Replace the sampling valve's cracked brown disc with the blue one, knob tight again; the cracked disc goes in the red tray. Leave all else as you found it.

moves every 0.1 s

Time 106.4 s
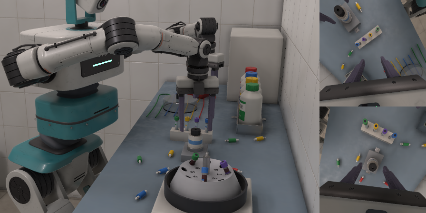C518 R529623574500600500600500506080e474541526 L541614629500600500422500562062e520565699

R498463499
R493456498
R487453496
R477461494
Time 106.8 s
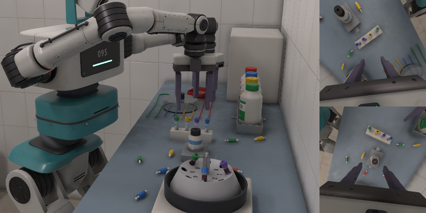C518 R525604573501600500600499505080e470531524 L541614629500600500422500562062e520565699

R467476492
R465489491
R469497491e483486482
R476501493
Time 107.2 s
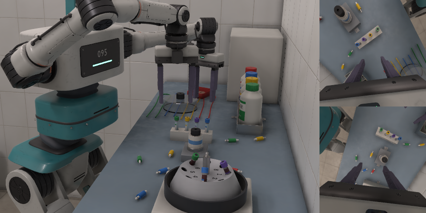C518 R512599570501600500600499506080e461523515 L541614629500600500422500562062e520565699

R483502496
R490501498
hold
hold
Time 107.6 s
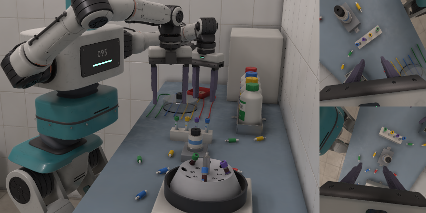C518 R507600569500600500600500505080e458522512 L541614629500600500422500562062e520565699

hold
hold
hold
hold
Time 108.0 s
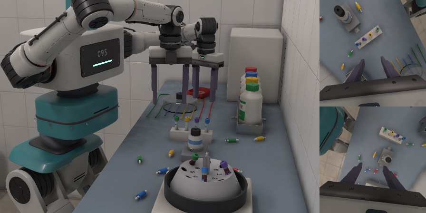C518 R507600569500600500600500505080e459522512 L541614629500600500422500562062e520565699

hold
hold
hold
hold
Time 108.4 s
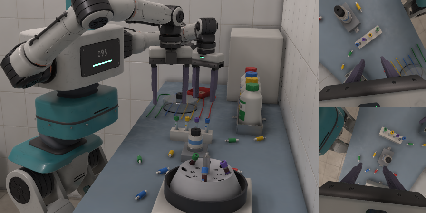C518 R507600569500600500600500505080e459522512 L541614629500600500422500562062e520565699

done
